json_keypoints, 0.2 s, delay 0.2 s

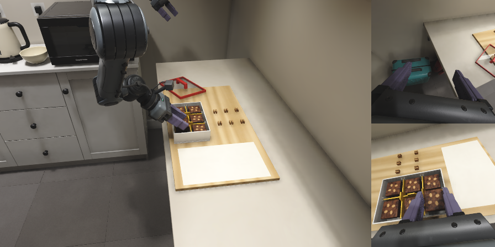R 224 -361 87, 70 -24 -67, -33 -95 0, 43. L 523 385 221, 49 -54 -68, -74 -67 0, 94. Base. Camera -89 -1013 626, 36 71 -61, 89 -45 0
{"right": {"points": [140.1, -331.5, 167.5, 234.5, -330.7, 87.0, 213.9, -390.3, 87.0]}, "left": {"points": [464.2, 450.1, 303.1, 481.2, 346.9, 221.1, 565.4, 423.9, 221.0]}, "base": [0.0, 0.0, 0.000]}

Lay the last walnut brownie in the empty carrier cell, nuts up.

{"right": {"points": [140.5, -331.0, 159.8, 236.3, -326.0, 79.2, 212.7, -394.0, 79.2]}, "left": {"points": [464.5, 450.4, 303.0, 481.4, 347.3, 221.1, 565.6, 424.2, 220.9]}}
